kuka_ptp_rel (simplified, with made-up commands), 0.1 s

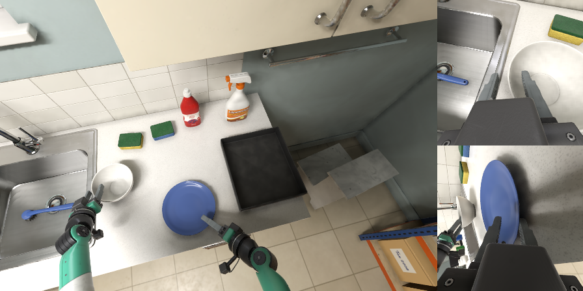R joints -18 4 61 68 -32 4, 360 40 939, 50 68 -54, -32 -44 -84, 30. L joints 33 20 50 21 -21 -16, 462 458 963, 71 30 -64, 48 -87 12, 39. Torso joints 507. Base. Head 0 63. Camera 263 0 1724, 45 0 -89, 0 -100 0

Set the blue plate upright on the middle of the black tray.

R: PTP_REL {A1 -0.10, A2 0.05, A3 -0.08, A4 0.05, A5 0.12, A6 -0.01}
R: GRIP(29.7)
L: PTP_REL {A1 0.00, A2 0.04, A3 -0.05, A4 0.01, A5 0.02, A6 -0.01}
